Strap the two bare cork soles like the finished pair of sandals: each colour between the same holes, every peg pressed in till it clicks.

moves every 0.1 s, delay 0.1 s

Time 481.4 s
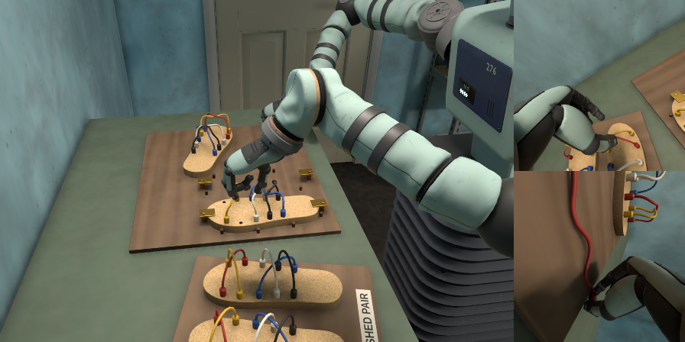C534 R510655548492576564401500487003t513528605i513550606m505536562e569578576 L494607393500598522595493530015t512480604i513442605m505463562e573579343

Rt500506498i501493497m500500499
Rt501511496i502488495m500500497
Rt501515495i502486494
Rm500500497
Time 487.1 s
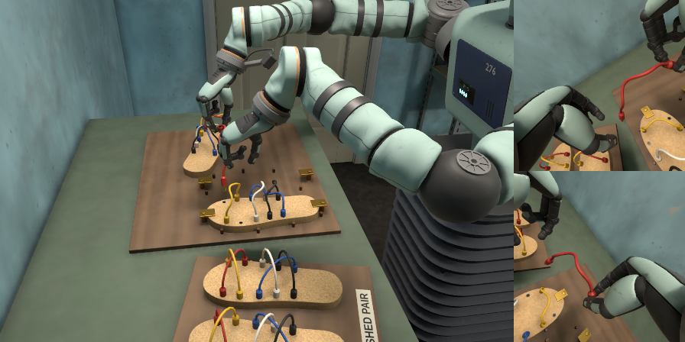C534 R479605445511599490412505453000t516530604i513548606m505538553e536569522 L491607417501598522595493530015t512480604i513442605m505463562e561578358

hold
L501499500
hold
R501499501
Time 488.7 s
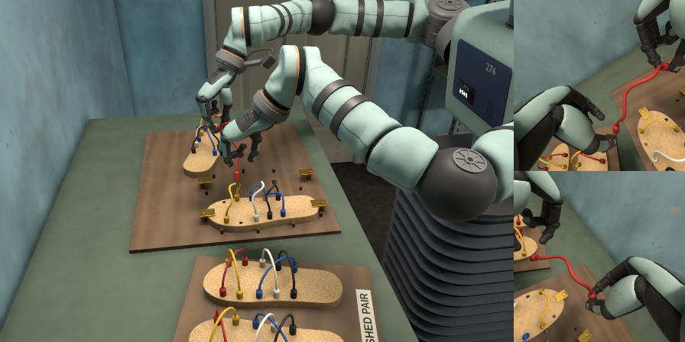C534 R479605445511599490412505452000t512530604i515548606m505538553e536569522 L491607417500598522595493530015t512480604i513442605m505463562e561578358

hold
Rt503513495
hold
hold
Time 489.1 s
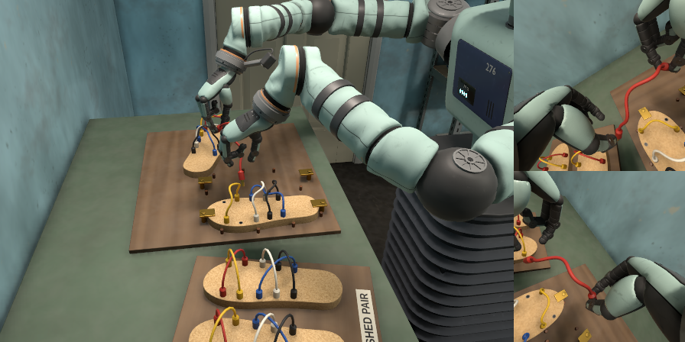C534 R479605445511599490412505452000t512530604i515548606m505538553e536569522 L491607417500598522595493530015t512480604i513442605m505463562e561578358

hold
hold
hold
Rt504514495
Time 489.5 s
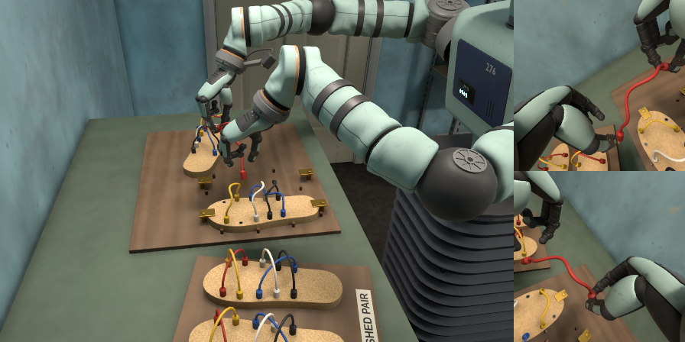C534 R479605445511599490412505452000t512530604i515548606m505538553e536569522 L491607417500598522595493530015t512480604i513442605m505463562e561578358

hold
hold
hold
hold
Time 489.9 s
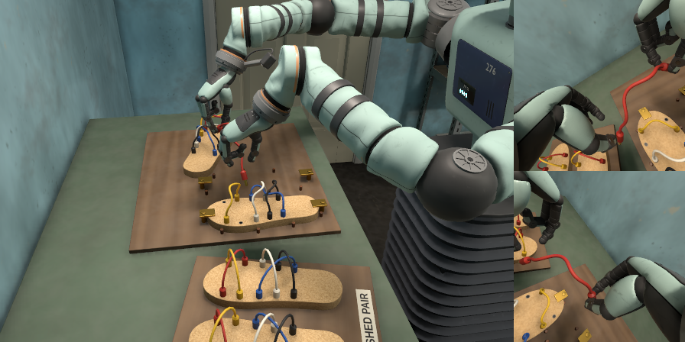C534 R479605445511599490412505452001t514530604i515548606m505538553e536569522 L491607417500598522595493530015t512480604i513442605m505463562e561578358

hold
hold
hold
hold
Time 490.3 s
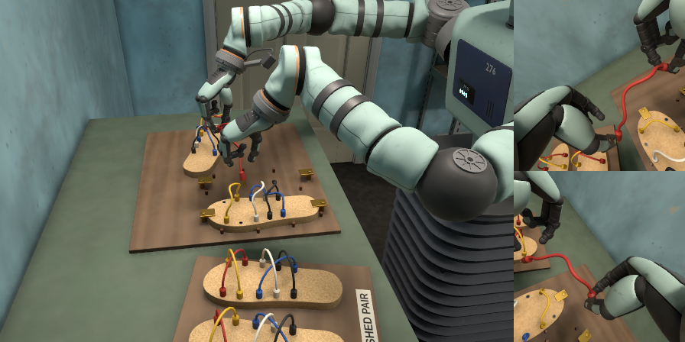C534 R479605445511599490412505452001t514530604i515548606m505538553e536569522 L491607417500598522595493530015t512480604i513442605m505463562e561578358

hold
hold
hold
hold
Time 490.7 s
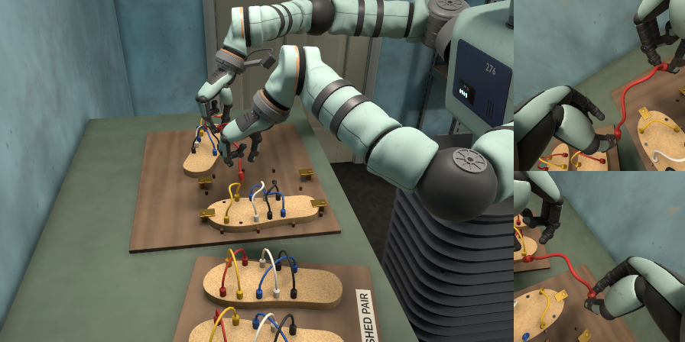C534 R479605445511599490412505452001t514530604i515548606m505538553e536569522 L491607417500598522595493530015t512480604i513442605m505463562e561578358

L501503500
L501508500501501499500
L501513501501501498500
L501517501501501498500t501497500i500502500
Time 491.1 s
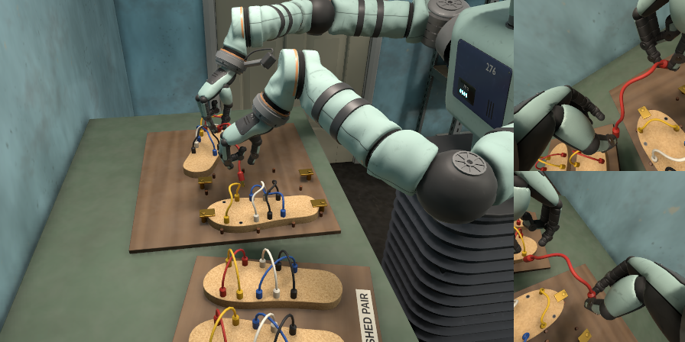C534 R479605445511599490412505452001t514530604i515548606m505538553e536569522 L491610417502597523595492529015t512480604i513442605m505463562e561581358

L501514502
L501508502t501493499i501506499m500500499
L502503501t500501500i499500500m500500501
Lt500496499i500504499m500500499
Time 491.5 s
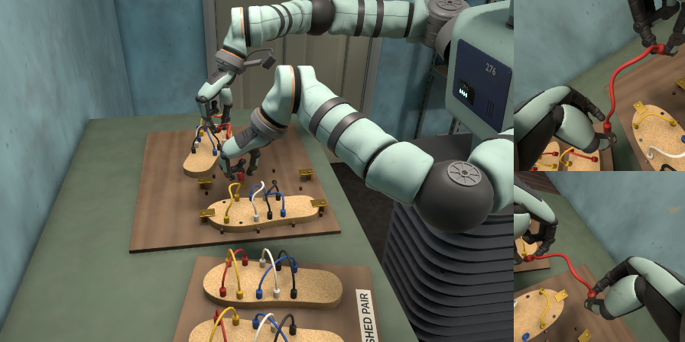C534 R479605445511599490412505452001t514530604i515548606m505538553e536569522 L491616418503597523595490528009t513476604i514445605m505464562e562584358

Lt499501501i499499501m500500501
Lt500497500i500502500m500499500
Lt501492498i501508498m500500498
L500498501t500501500i500499500m500500501
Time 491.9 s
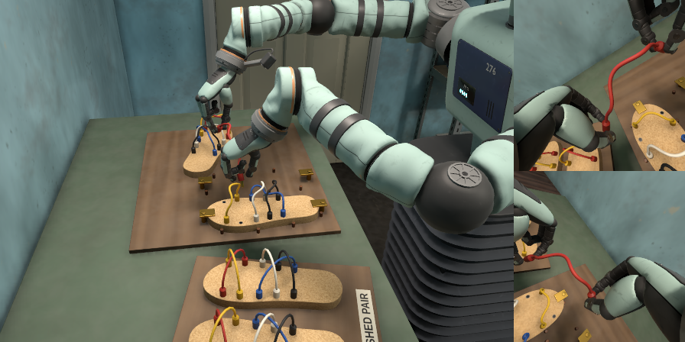C534 R479605445511599490412505452001t514530604i515548606m505538553e536569522 L491616418503597523595490528005t513473604i513447605m505463561e562584358

Rt503513495 Lm500500501
L500499500t499506501
Lt500503501
hold
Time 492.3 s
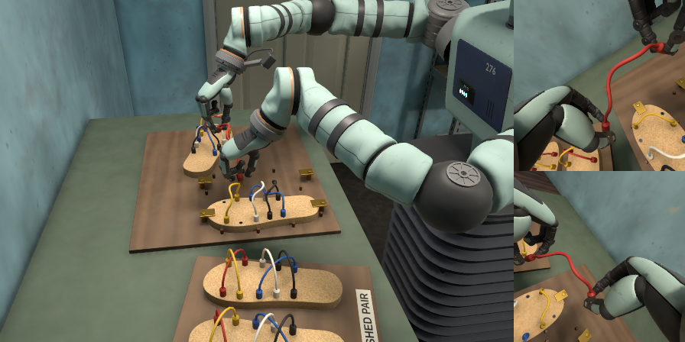C534 R479605445511599490412505452001t515530604i515548606m505538553e536569522 L491616418503597523595490528010t513477604i513445605m505463562e561584359

L501498500t500497500i500502500
Lt500494500i500504500
Lt500494500i500504500
Lt500495500i500504500
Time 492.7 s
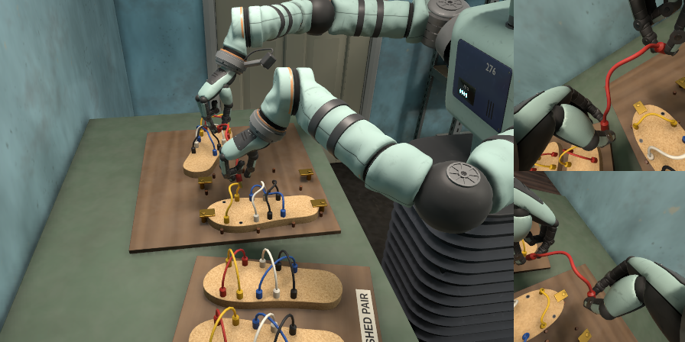C534 R479605445511599490412505452001t516530604i515548606m505538553e536569522 L491616418503597523595490528006t513474605i513447605m505463562e561584359

Lt500495500i500504500
Lt500495500i501505500
Lt500497499i500503499
Lt500492497i501508497m500500498
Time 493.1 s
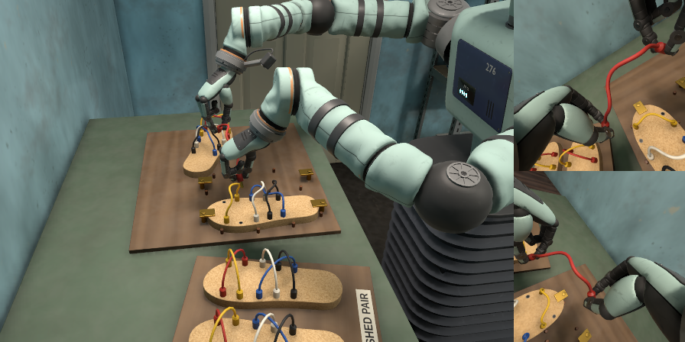C534 R479605445511599490412505452001t516530604i515548606m505538553e536569522 L491616418503597523595490528001t513470605i513449606m505463563e561584359

Lt501487495i502512495m500500497
Rt501513496 Lt501486495i502512495
Li502513495m500500497
hold
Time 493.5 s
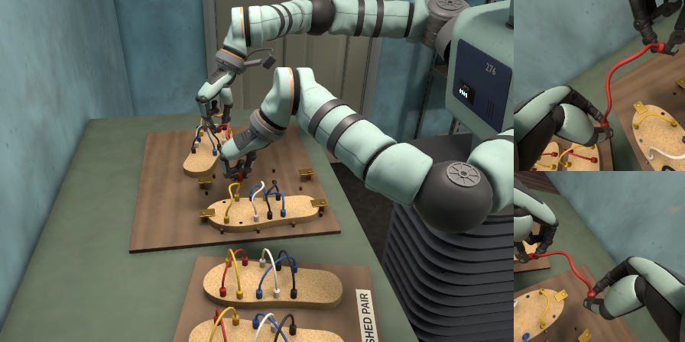C534 R479605445511599490412505452001t516529604i515548606m505538553e536569522 L491616418503597523595490528000t513469604i513451605m505463559e561584359

Lt502486495m500500497
hold
R502499500499500500500 L501499501501500500500
R501503501497500499500 L501502501502500501500m500500498
R501509501494500497500 L502505501504499502500
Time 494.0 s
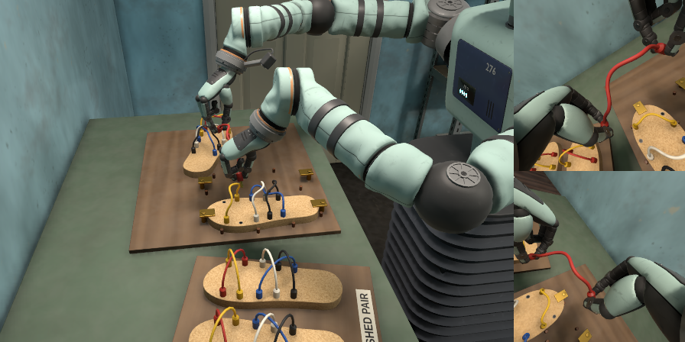C534 R479605445511599489412505452001t516529604i515548606m505538553e536570523 L491616418503597524595490528000t513469604i513451605m505463557e562584358

R501517500490500496500 L502510502508499504500
R501524501486500494500 L501515503511499505500m500500498
R500527501484501493500 L501518504513499506500
R500528501483501493500 L501519504513499506500
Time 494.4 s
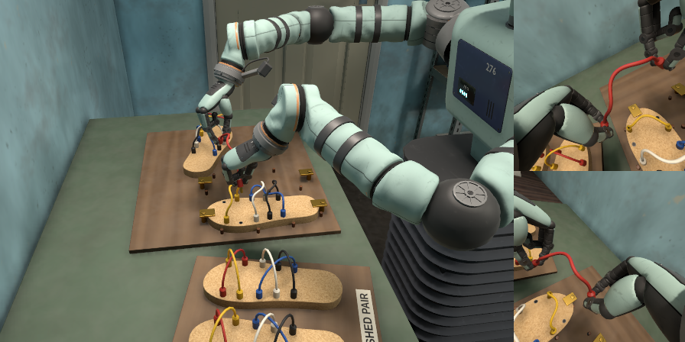C534 R479614444519594472412503452001t516529604i515548606m505538553e538581527 L491622419497593537595492529000t513469604i513451605m505463554e566593355

R501529501483500493500 L501519504513499506500
R501529501483500493500 L502520504513499506500
R501529500483500493500 L502519503513499506500
R501530500484500493500t500513495 L501519503513499506500
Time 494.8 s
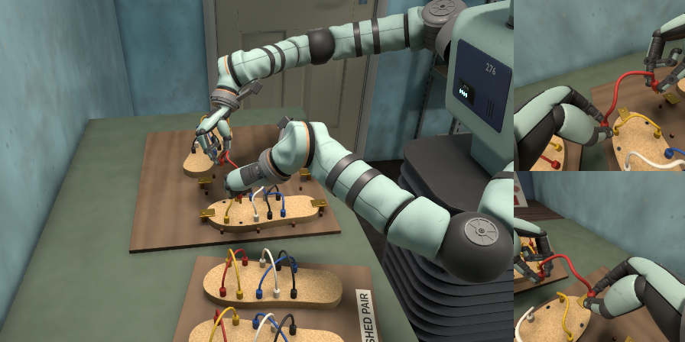C534 R479627444529581449412501452001t516529604i515548606m505538553e541596529 L490631421488583555596495529000t513469604i513451605m505463554e573604352

R501529499485499494500 L501519503512499506500
R501526500487499495500 L502519503510499505500
R502521500491500496500 L501515502507499503500
R502515500495500498500 L501512501504500502500
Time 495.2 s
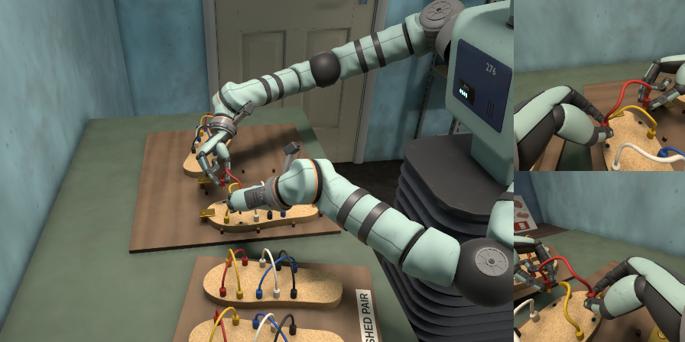C534 R479640443536566434413499451001t515529604i515548606m505538553e545608524 L490640423481572567596497530000t513469604i513451605m505463554e579614353

R502508500498500499500 L501508501
R502503500 L501503501
L502500501
R501499501
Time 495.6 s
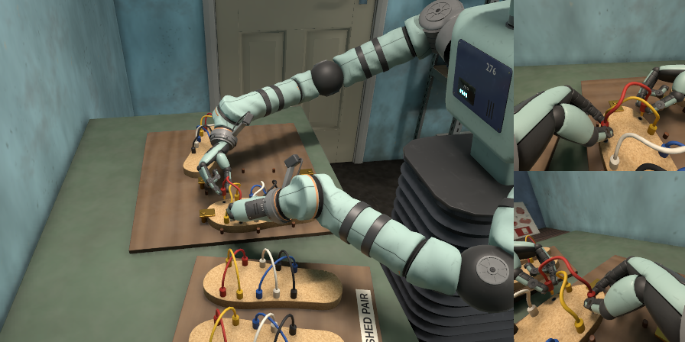C534 R480644443538563432413499451001t515529604i515548606m505538553e546610522 L490643423480570569596498529000t513469604i513451605m505463554e580615354

hold
hold
L501499501
R501500501 L501500501
R501502501 L501501501
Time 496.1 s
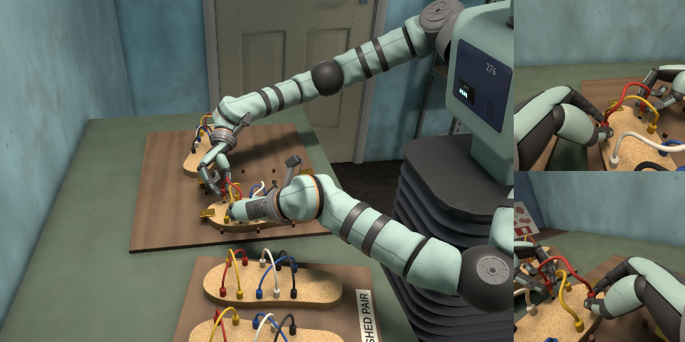C534 R479644443537563432413499451001t515529604i515548606m505538553e546610522 L490643423480570569596498529000t513469604i513451605m505463554e580616354

R501503500 L501502502500499500500
R501503500499501501500 L502503502500499501500t502487495i502512496m500499499
R502503501499501503500t501512496i501486494 L502503501501500502500
R502502501499500504500 L502503500
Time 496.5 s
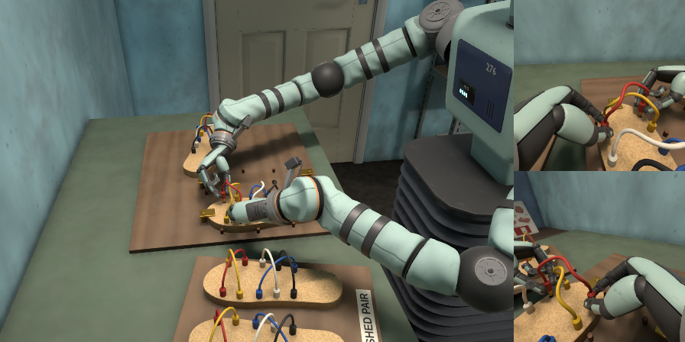C534 R479646443536563431413497452001t515529604i515548606m505538553e547611521 L490645424479569569595499530000t513469604i513450605m505462553e581617355

R502501501498500504500 L502502500501500502500
L501501500
R502500500500500501500t499512496i502487495
R502500500
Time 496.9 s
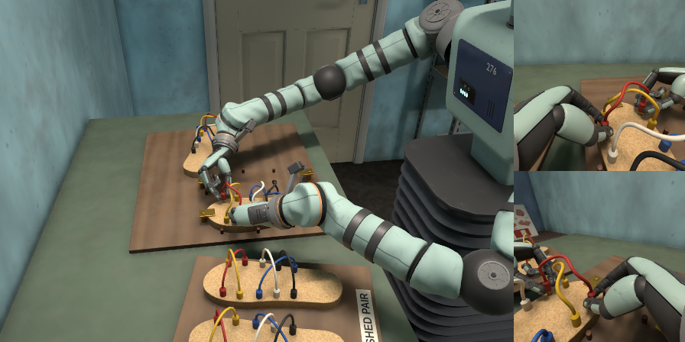C534 R479647443533563430413493452001t516529604i513547605m505538553e548613522 L490646424478568570595500530000t514468604i513450605m505462553e582618355

hold
hold
R502501501 L501500501
R502502501 L502502501
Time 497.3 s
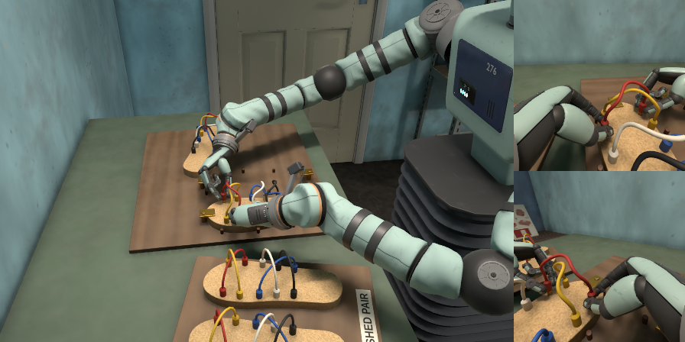C534 R479647443533563430413492452001t515529604i513547605m505538553e548613522 L490646424478568570595500530000t514468604i513450605m505462553e582619355

R501503500 L502503500t500489496
R501503500 L502504500
hold
R502502501 L501502500
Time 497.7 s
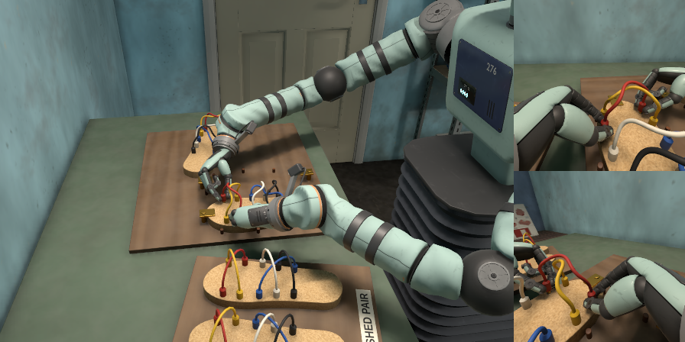C534 R479648443533563430413492452001t516529604i513548605m505538553e548613521 L491647424478568570595501530000t514468604i513450605m505462553e582619355

Rt497512496
hold
hold
Rt499506498i501493498 Lt499495498i501507498
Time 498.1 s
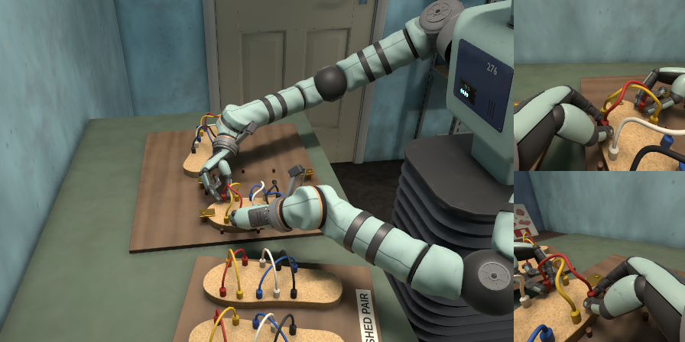C534 R479648443533563430413492452001t515529604i513548605m505538553e548613521 L491648424478568570595501530000t514468604i513450605m505462553e582619355

R501500501t501500500i500499500 Lt499500500i500501500
Rt500499500i500501500 L501500500t500501500i500499500
Rt500498500i500501500 Lt500501500i500498500
R502498500t500498500i500502500 Lt500502500i500498500
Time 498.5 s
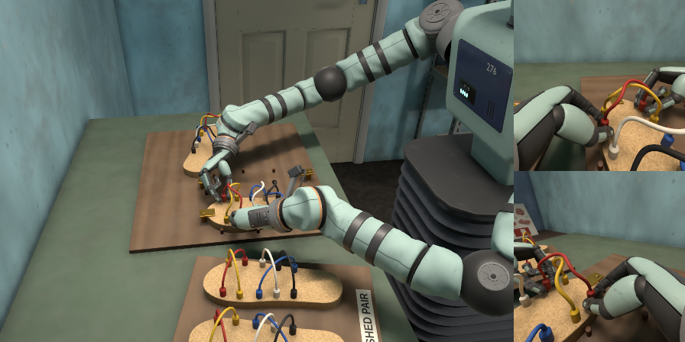C534 R479649443533563430413493452003t516527604i513549606m505538553e548613521 L491648424478568570595500530002t514470604i513448606m505462553e582619355

hold
Rt500499500
Rt499500500i500502500m500500502 Lt500502500m500500502
Rt498500500m500497504 L501498501t499502500m500501506
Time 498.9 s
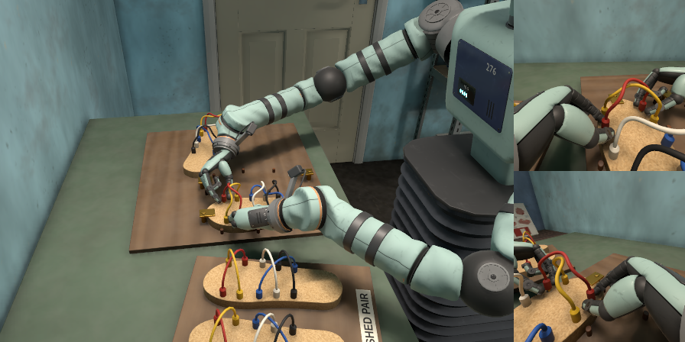C534 R479649443533563430413492452005t516526604i513551606m505538553e548613521 L491648424478568570595500530004t514471604i513447606m505462553e582619355

R501496500m500499506 L501497501t499502500m500501504
R501494500t498500500m500500503 L501495500m500501505
R502492500m500500502 L500493500t499501500m500499503
R502491499t498504500i500493500m500500505 L499491500t499496500i500506500m500500505
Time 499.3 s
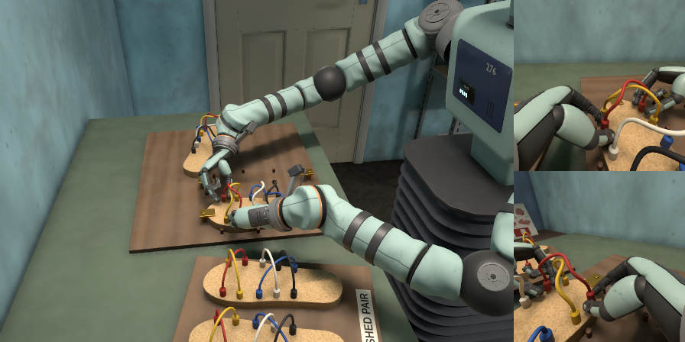C534 R479647443533563430413493452006t514526604i513552606m505536558e548613522 L491647424478568570595500530006t513473604i513446606m505463559e582619355

R502490498t499505500 L499490500
R502490499i501492499m500501503 L499491500t500496500i501507499
R502493500t501505499i501493498 L499493500t500501500i501508499
R501496500t502513495i503485494m500500498 Lt500496499i501506499
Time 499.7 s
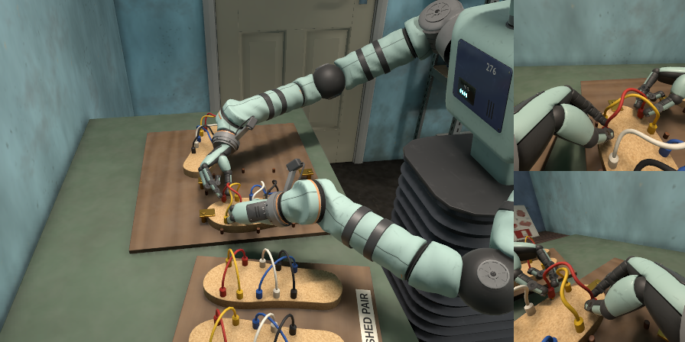C534 R480644442533564430413493452000t513530605i514546606m505536562e547612523 L490644424478568570595500530000t513470604i514453606m505463563e581617354

Rt502517493i503482492m500500497 L501497501t502485495i503514494m500500498
R501498501t501510497i501490496 L502498500t503474489i505523487m500500497
R501499501t500506498i499495498m500500497 L502500500t503472487i504525485
R501502501m500500497 L502502499m500500497
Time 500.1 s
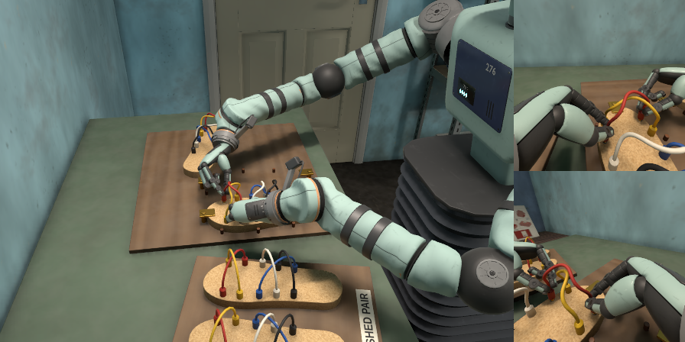C534 R479644442533563430413493452000t513530604i515542605m505536559e547612523 L490643423478568570595500530000t514468604i515456605m505463560e581617354

R500505502 L502504499t502476489i504523487
R499508502 L501508498t501482492i503519491m500500497
R499511500 L499511498t502479490i504521489
R500512500m500500501 L498512499t502478489i504523487m500500497
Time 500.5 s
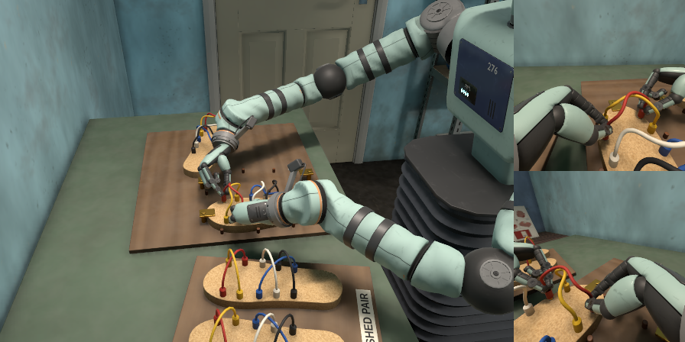C534 R479645443533563430413492452000t513530604i514542605m505536557e547612520 L490645423478568570595501530000t514466604i515458605m506463557e582618355

R499510500 L499511499t502476488i505524486e499501501
R499510500 L499511499t502475487m500500498
Rm500500501 Li505525485m500500498
L499511498499500499500
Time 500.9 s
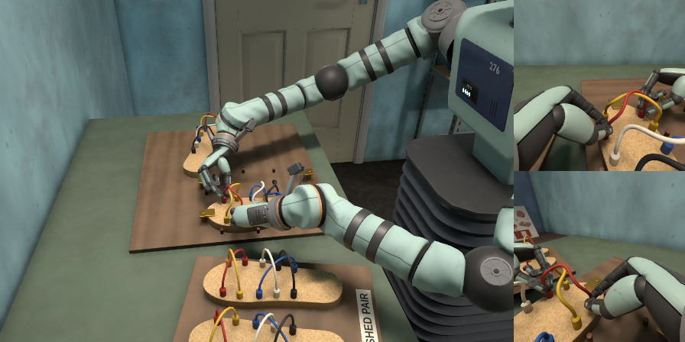C534 R479646443533563430413492452000t514530604i514542605m505536558e547612519 L490646423477567571595501530000t514466604i515458605m506463555e581618355

Lm500499498
hold
R500508500 L499509498
R499506500 L499507498
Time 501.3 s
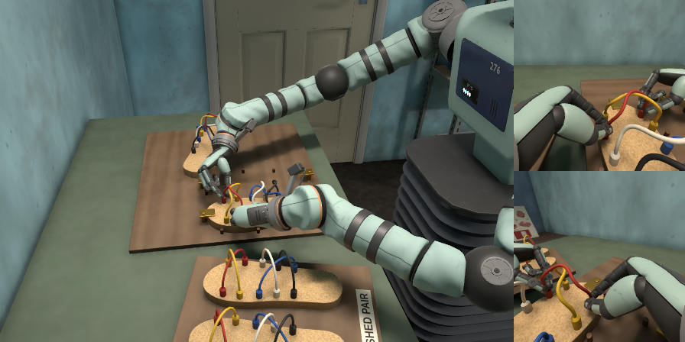C534 R479646443533563430413492452000t514530604i514542605m505536558e547612519 L490646423477567571596501530000t514466604i515458605m506462553e581618355

R499503500t499506499i500497499m500500501 L499503499t501478490i504522488m500500501
R500500500t499501499i500504500m500500502 L499500499t500491496i501508496m500501504
R500499500t499495500i499512501m500500503 L499498498t499506500i499492500m500502508
R500498500t499493500i499514500m500500503e499496502 L500498499t499511501i499486501m500500507
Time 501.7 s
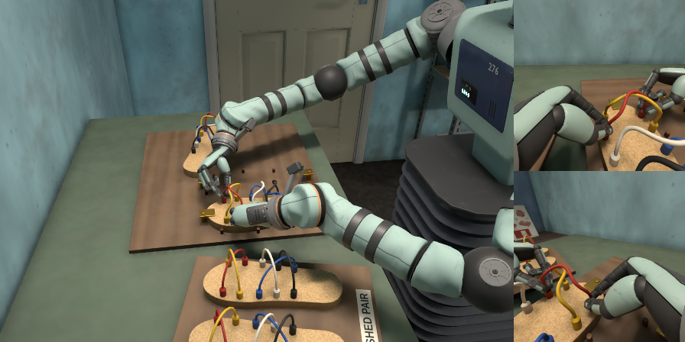C534 R479646443533563430413493452000t514529604i514544605m505536560e547612520 L490645423478567570596500530000t514467604i514457605m506463555e581617354

R500496502t498493500 L501498499t499512501i498485501m500499504
R500492505t497495500i499505500 Lt499509500i499490500m500500502
R499485508501500501500t499498500 L503497500t499503500i499497500
R497476512504500501500 L503496499m500500501
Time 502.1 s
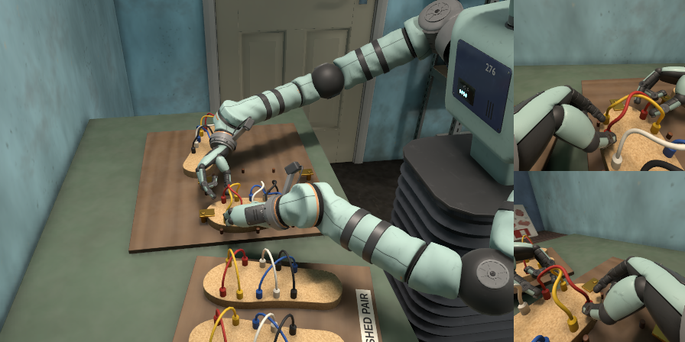C534 R478644444533564430413493452012t512521604i513556605m505536562e546610523 L489645423478568570595500530014t513479605i513443605m506463561e581617354

R497467512509500502500t500501500 L503491495499500500500t500498500m500500501
R497460509513500503500 L504485491498500499500
R498460506513500503500 L505476489495500498500
R499466505512501503500 L505466489491500497500
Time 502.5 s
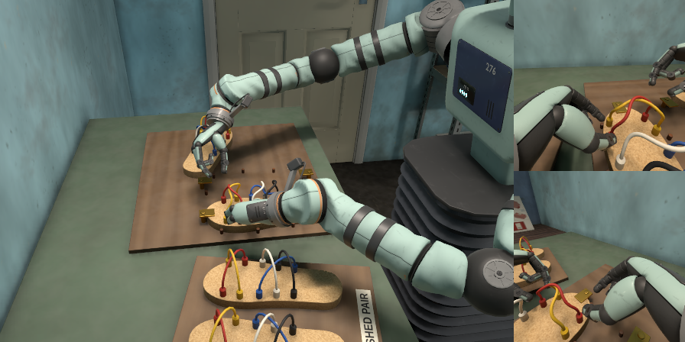C534 R476630449530575441413497451012t512522604i513556605m505536562e542597530 L491640420478570568595500530012t512478604i512443606m506463562e581612350

R500475504509500502500 L504461492489500497500
R501486503 L503461494488500496500
R501494501502500500500 L502468496490500496500
L501479499494500498500
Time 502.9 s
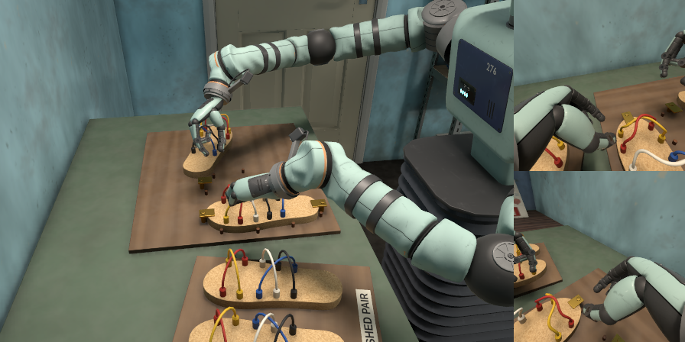C534 R475621450528581449413500451012t512522604i513556605m505536562e540591531 L492624416482581556595500530012t512478604i512443606m506463562e576600347

L501489499497500499500
hold
hold
L501499501
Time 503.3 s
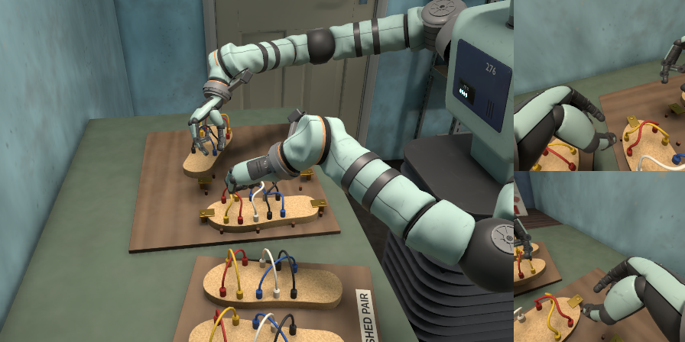C534 R475621450528582450413500451012t512522604i513556605m505536562e540591531 L492621415483584552595500530012t512478604i512443606m506463562e574598347

hold
hold
hold
hold
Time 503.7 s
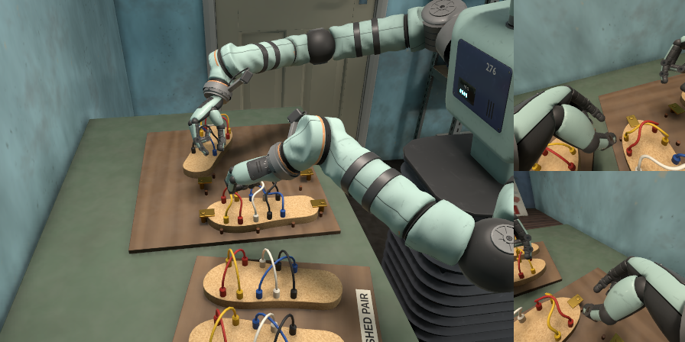C534 R475621450528582450413500451012t512522604i513556605m505536562e540591531 L492621415484583553595500530012t512478604i512443606m506463562e574598347

hold
hold
hold
hold
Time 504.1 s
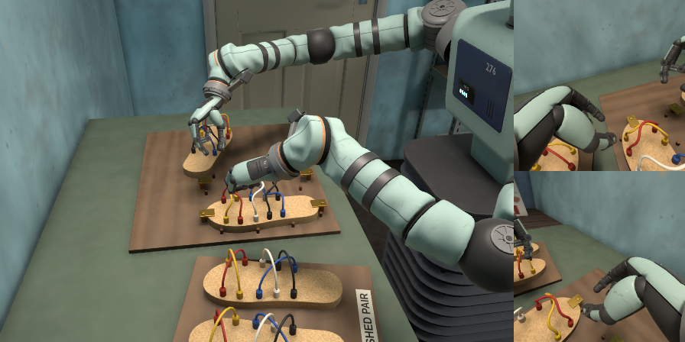C534 R475621450528582450413500451012t512522604i513556605m505536562e540591531 L492621415484583553595500530012t512478604i512443606m506463562e574598347

done
